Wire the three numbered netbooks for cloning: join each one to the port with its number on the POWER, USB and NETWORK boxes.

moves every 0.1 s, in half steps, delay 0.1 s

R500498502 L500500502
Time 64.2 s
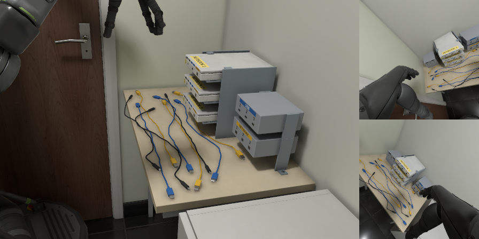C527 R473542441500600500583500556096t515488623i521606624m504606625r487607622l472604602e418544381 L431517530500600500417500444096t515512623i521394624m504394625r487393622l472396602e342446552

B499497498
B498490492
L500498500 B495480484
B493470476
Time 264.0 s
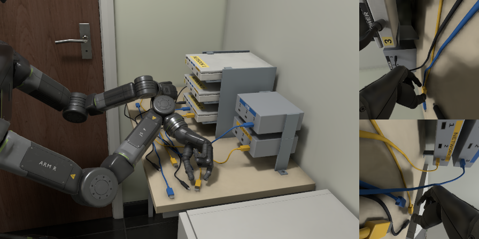C527 R519637432502561421600493497012t515527625i515566625m506543574r490540566l479539559e451632410 L489640563481561577405507470010t515471625i515436626m507457574r490460566l478461560e404638535

R498510499 L487496495500490500500
R498512499 L483498493500486500500
R499512497 L485498494500488500500
R499510497 L489498495500492500500
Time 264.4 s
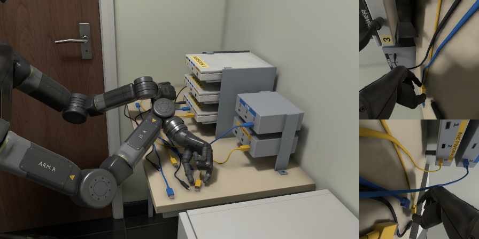C527 R519640432502561421600493497012t515527625i515566625m506543574r490540566l479539559e450633409 L486640563475561575407507464010t515471625i515436626m507457574r490460566l478461560e405639533

R499508497 L498498499
R498506499 L504502500
R498506499t502500500 L506508500
R499506497 L503512499
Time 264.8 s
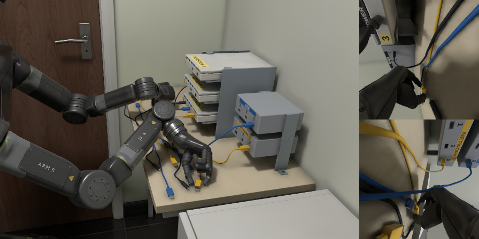C527 R519641432502561421600493497012t512528624i515566625m506543574r490540566l479539559e450633410 L486640562473562574408507461010t515471625i515436626m507457574r490460566l478461560e405639533

Rt505500500
R499504497502502501500 L498506499
Rt506500500
Rt504504500i500496500 Lt503494500i500507500
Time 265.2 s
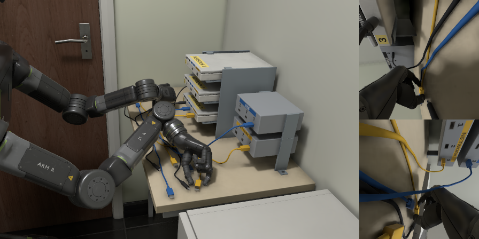C527 R519641432501562421600493496012t512528624i515566625m506543574r490540566l479539559e450633410 L486641562473561574408507461010t512471624i515436626m507457574r490460566l478461560e405639532

R499504497 Li501507500
Ri500495500 Li501508499
Rt504505501i501494500 Lt503494500i501510499
R499504497500500500500i501493499 Lt503494500
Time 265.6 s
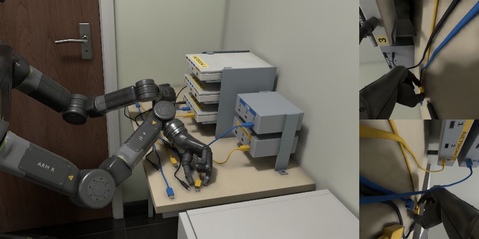C527 R519641432501562421600493496010t512529624i515565626m506543574r490540566l479539559e450633410 L487641562474561574408508461004t512467625i515439627m507457574r490460566l478461560e405639532

Rt503506500i501492499 Lt503496499i501508498
Rt503508499i501492499 Lt503492497i502511495m500500497r500499498l501499498
Rt503508499 Lt503491497r500500497
Rt503503499 Lt503489497i502514496m500500497l501499497
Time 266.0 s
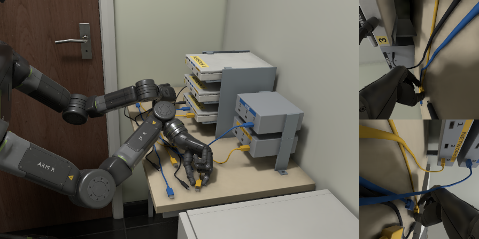C527 R519641432502561421600492496003t512534625i515561627m506543574r490540566l479539559e450633410 L487641562474561575408508461003t512466624i515441626m507456573r490460565l479461559e405639532

Rt503505499i501492498r500500499 Lm500500497r500500497
Rt503509497i502488496m501500497r500500497l500500498 Lm500500497r500500497l500500498
Lm500500497l500500498
R497502497i502488496m500500497r500500497l501500497 L498502499m500500497r500500497l500500498
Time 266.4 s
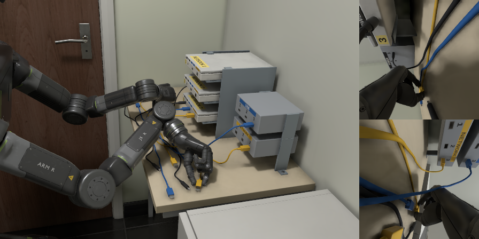C527 R519641432502561421600492496002t512535624i515561626m506543572r490540565l479539558e450633410 L487641562474561575408508461002t513466624i515441627m507456569r490460561l479460556e405639532

R497496497m500500497r500500497 L496496498
R497490497m500500497r500500497l501501498 L496488498m500500497r500499497l500499498
R497480497m500500497r500500497l500500498 L496480500
R496476498t501507499i501492498m500500497r500500497l500500498 L497474501t502491498i502510497m500499498r500499499l500499498
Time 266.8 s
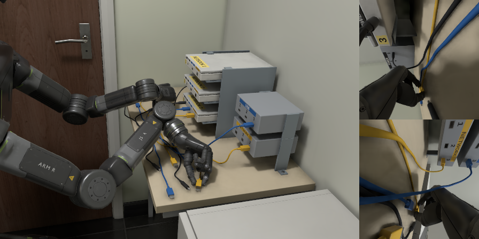C527 R519641432501561421600493496002t513534624i516559626m507543569r490540561l479540555e450633410 L486640562473561574408507461003t513466625i516442627m507456566r490459558l478459553e406638533

R496478498t501506499i501493498r500501498l500501498 L498478499t501493498i501508497m500499500r500499500l501500500
R498486499m500501499l500501499 L499486497m500500502r500499501l501501501
Rt502508498i501494499r500501500l500501501 L499492497i501508498r500500502
R499496497m500500501l500500501 Lm500501502l500500502
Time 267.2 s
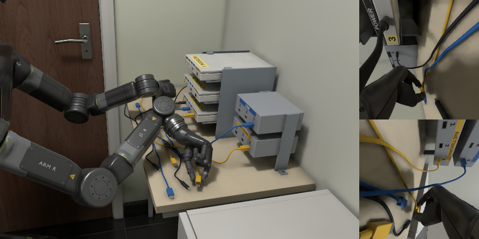C527 R519637432501562421600493496003t513533625i516558626m507544567r490541559l479541553e451632410 L486637562474562574408507461004t513467625i516442626m507456566r490458558l479459553e407637533

Lt501491498l500500501
hold
hold
R497486501500498500500t501509497i501492497r499500501 L495486496t502490498i502510497
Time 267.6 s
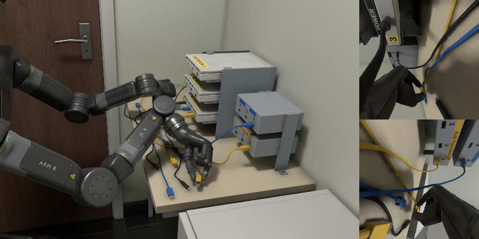C527 R519637432501562421600493496003t513533625i516559627m507544567r490541559l478541554e451632410 L486637562474562574408507461003t513467625i516442627m507456567r490459560l478460554e407637533

R492474503500494500500t502512497i502489496m500500499r499501499l500500499 L489470489500504500500t502487497i502513496m500499499r500499499l500500499
R479456509500482500500m500501498r500501498l500501498 L471448471501516498500t502487496m500499498r500499498l500499498
R468448515500468500500t502512497m500500497 L452438454500530500500m500500497
R460448523502456501500m500500497r500501498l500501498 L435438441500540500500m500500497r500499498l500499498
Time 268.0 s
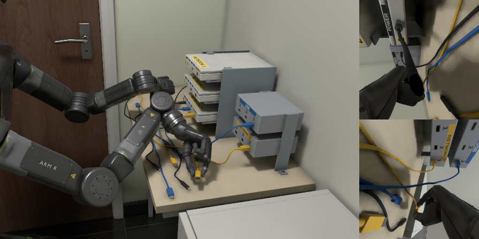C527 R517631433508562422600493504003t513534625i516558626m507544566r490542558l478541553e451632408 L483630559479562576406508468003t513466625i516442627m507455566r490458559l478459553e404638535

R460454529502450501500 L433444436499546502500t503485496i503515495r499499498e456512528
R469464533500450500500 L437452433499550502500t503483495i503517494e458510528
R480472539500450500500m500501499r500501499 L443458433499552502500t503481494i503519493m500499499
R490480541499450502500e502504479 L453462431497554501500t503479493i503521492
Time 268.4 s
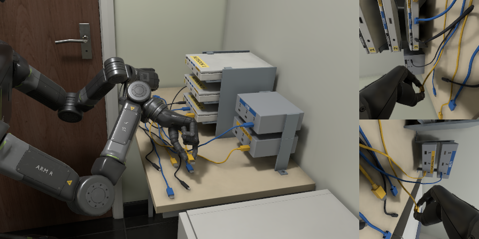C527 R511623440533562429593493537002t513534625i516558626m507544564r490543557l478542551e450635403 L472619546505562579400507500002t513466625i516442627m507456564r490457557l478458552e396641540

R496482542502448501500t502513496i501489496e504500476 L462464428499554502500t504477492i504523491
R501484539502448501500 L471468428499554502500t504477491i504524490l500500499
R504490538502448501500t503515495i502487495 L479470424499554502500
R507490540502448501500t503517494i502484494e508494464 L490472425497554501500
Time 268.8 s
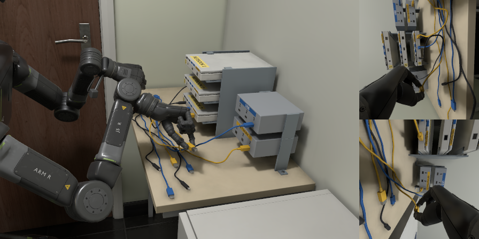C527 R511620449556562445573494568003t512534625i516559626m507545563r490543556l478542551e451635398 L466613532532562571407507536002t512465625i516442627m507455563r489457556l478458551e393641542

R511492537502448501500t504518494i503482494e512490460 L500474422497554501500
R513492536502448501500t504520493i503480493 L508480423497554501500
R517496533502450501500t504522492i504479491 L512482423497554501500
R524498531502448501500i503479491 L519480421498552499500
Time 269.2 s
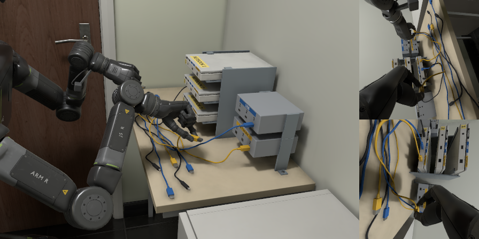C527 R514619458571563469545494589002t512535624i516558626m507545563r490544556l478542551e453633391 L467609516556563554427506568002t512465624i516442627m507455563r489457556l478458551e396640541

R531502524502448501500 L527480423498552499500
R540508512502448501500t506522492 L544482423500552500500
R548512500502448501500 L560482432499550502500e543480479
R552516489502450501500 L583484456497542501500e545474480
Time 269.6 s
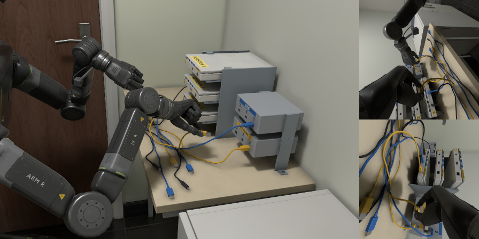C527 R521620464577564496511494599002t511535624i516558626m507545563r490544556l478542551e455629382 L475605500571563531456506589002t512465624i516442627m507455563r489457556l478458551e403636538

R557516482502452501500 L601488481498534499500e545468484
R559518483502456501500 L607494503498520499500e543468490
R559512492502462501500 L600496515e540468486
R554508500502474501500 L581498518
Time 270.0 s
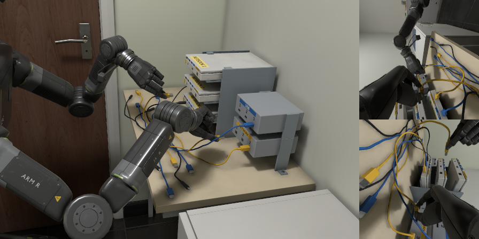C527 R533624462574564520479493598002t511535624i516558626m507545563r490544556l478542551e458623376 L495604496575564515474507596002t512465624i516442627m507455563r489457556l478458551e412630535

R544500509500486500500t506519494i503482493 L559500515
R529500510t505513497i502487496m500500499r500500499l500500499 L536502513
R515496506t505511497i501489496 L519500508t506480494i504521492r500500499
R506498502 L507498505t505486496i503515495
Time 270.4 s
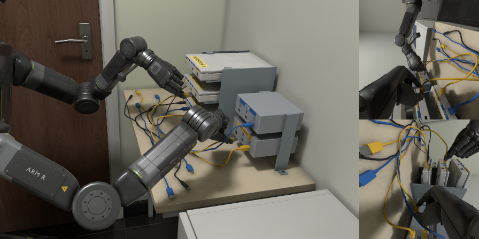C527 R541625463572564527470493595002t512534625i517558626m507545563r490543556l478542551e461619381 L506604498575564515474507596002t512465624i516442627m507455563r489457556l478458551e415627534

Lt505488497i502513496
Rt503513496
hold
hold
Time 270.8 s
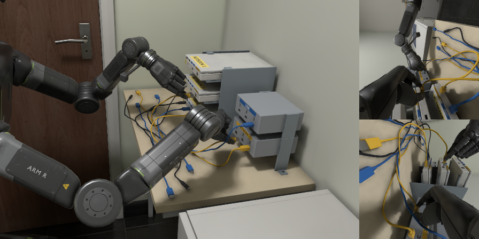C527 R542625463572564527471493595003t513533625i516558626m507545562r490543556l478542550e461619381 L507604499575564515474507596003t513466625i517442627m507455563r490457556l478458551e416627534

hold
hold
L497498501
R497498501
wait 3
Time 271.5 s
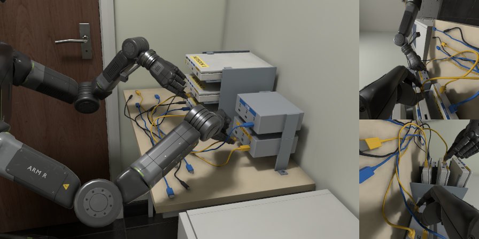C527 R542625464572564527471493595003t513534625i516558626m507545562r490543556l478542550e461619381 L507604499575564515474507596003t514466625i517442627m507455563r490457556l478458551e416627534

R502498501 L501498503497500497500
R506498500502500501500 L502498505495498496500
R506498500 L500498504495498496500
R504498500 L499498502495498496500
R502498501 L502498501
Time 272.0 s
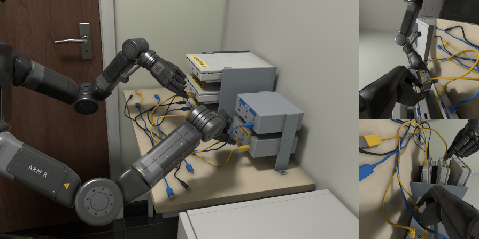C527 R543625464572564527471492595003t513534625i516558626m507545562r490543556l478542550e461618382 L507604499577562514473511596003t514466625i517442627m507455563r490457556l478458551e414628534

R504498502
R504498502 L504498502
R506498502 L506498502
R506496500 L508498501
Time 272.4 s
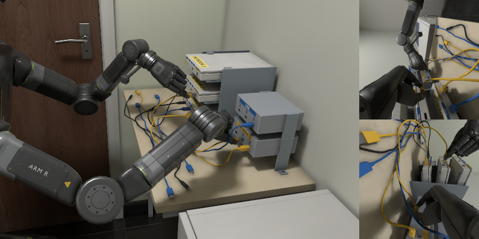C527 R544625464571564527471492595003t513534625i516558626m507545562r490543556l478542550e462618383 L508604500577562514473512596003t514466625i517442627m507455563r490457556l478458551e415628534

R508496501 L507498503
R508498501 L507500505t502484495i501516494
R506500500 L508500506t501482494i502518493
R506500500t502515495i502486495 Lt501480493i503520492
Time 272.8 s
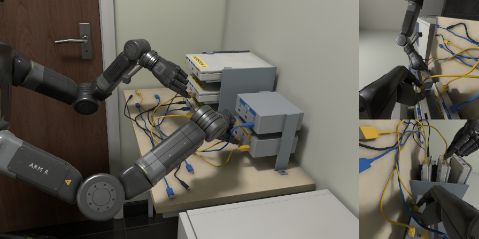C527 R545625464571564528471492595003t514534625i516558626m507545562r490543556l478542550e462617384 L509604500577562514474512596003t516466625i516442627m507455563r490457556l478458551e415628534

Rt502518494i503483494 Lt501479492i504523491
Rt502519493i503481493 L506502507t500477491i504525489
Rt503521493i504479492 Lt500477491i502526489
Rt503523492i504477491
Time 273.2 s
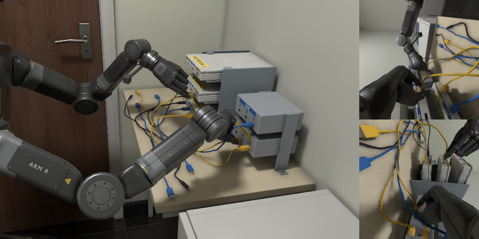C527 R546625464571564528470492595002t514534625i516558626m507545562r490543556l478542550e462617385 L509604500577562514474512596002t516464624i518441627m507455563r490457556l478458551e415628534

Rt503524491i504476490 Li503527489
hold
Rt503526490i503474488 L504500506t503476490i503529487
R504498502t504527489 L503498508
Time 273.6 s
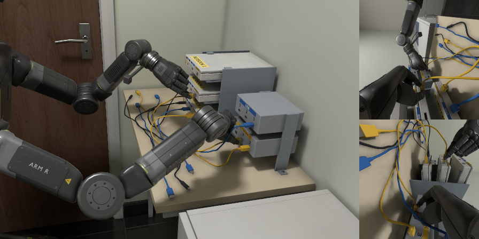C527 R546625464571564528470492595002t514535625i516558626m507545562r490543556l478542550e463617385 L510604500577562514473512596001t514464624i517441627m507455563r490457556l478458551e415628534

R508498501 L505498509t504475490
R512500503
R516500502 L505500509
R522500500
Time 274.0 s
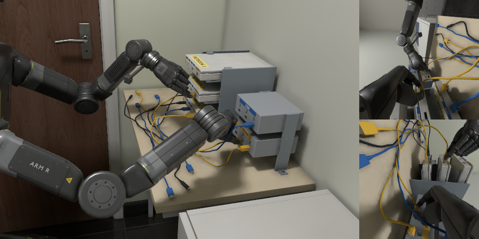C527 R547625465571565528470492595002t515535625i516558626m507545562r490543556l478542550e463616386 L510604500577562513474512596002t513464624i515441627m507455563r490457556l478458551e415627534

R523500501
R525502502 L506500507
R523502501
hold
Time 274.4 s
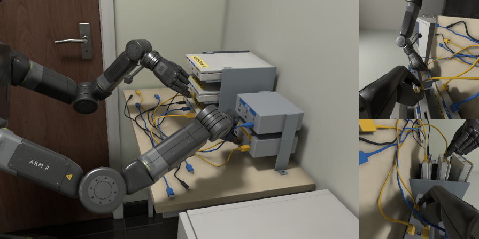C527 R548625465571565528470492595001t518536624i516559626m507545562r490543556l478542550e464615388 L510604500577562513474512596002t513464624i515441627m507455563r490457556l478458551e415627534

hold
R519504501
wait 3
R520504498t500528488i506470486 L506502507t505472488i507532484
R521502496t500529487i506469485 L508504507t505471488i507533484
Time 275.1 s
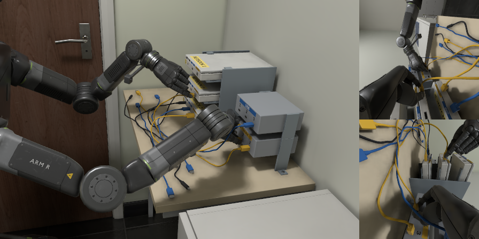C527 R549625465571565528470492595001t519536624i516559626m507545562r490543556l478542550e464615388 L510604500577562513474512596002t513464624i515441627m507455563r490457556l478458551e415627534

R522502494 L513504510
L518504509t505471487
R521504496 L521504511
L523506514
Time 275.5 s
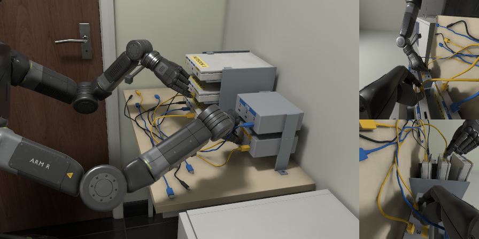C527 R549625464571565528469492595000t519537624i516560626m507545562r490543556l478542550e464614388 L511604501577562513474512596002t513465624i516442627m507455563r490457556l478458551e416627533

L523506514
L521506513
hold
hold
